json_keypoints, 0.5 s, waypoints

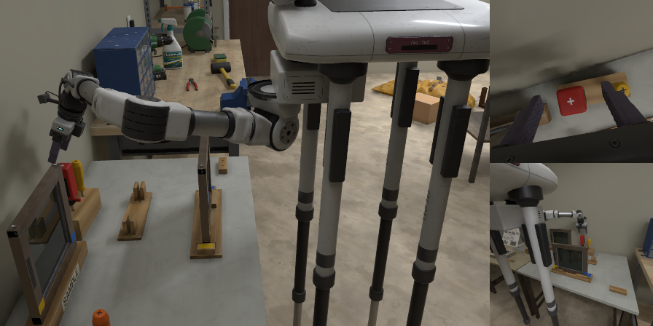R 838 -116 266, 42 -4 -91, -9 -100 1, 75. Base. Camera 364 1150 852, -4 -89 -45, -100 5 -1
{"arm": {"points": [787.8, -110.3, 374.5, 842.5, -68.4, 265.5, 833.8, -162.8, 266.0]}, "base": [0.0, 0.0, 0.000]}

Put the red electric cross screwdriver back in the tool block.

{"arm": {"points": [788.1, -110.3, 390.6, 842.5, -68.4, 281.4, 833.9, -162.8, 282.0]}, "base": [0.1, 0.0, 0.000]}
